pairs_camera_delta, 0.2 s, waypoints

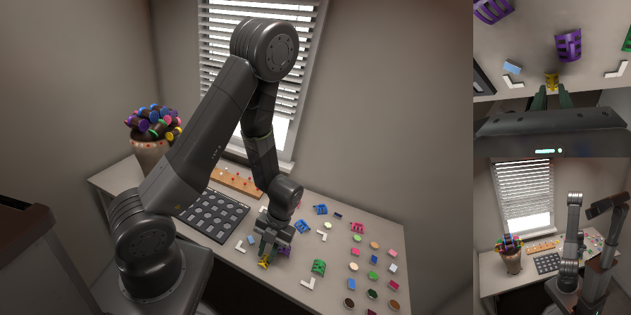R 91 301 695, -20 92 35, 85 34 -40, 24. Base. Camera 672, 6 -83 -56

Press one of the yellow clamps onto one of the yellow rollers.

position x=+0 y=+8 z=+6 rotation rx=+0.3 ry=+0.1 rz=-0.1 grip=-24 | base forward=+0 left=+0 turn_left=+0.0
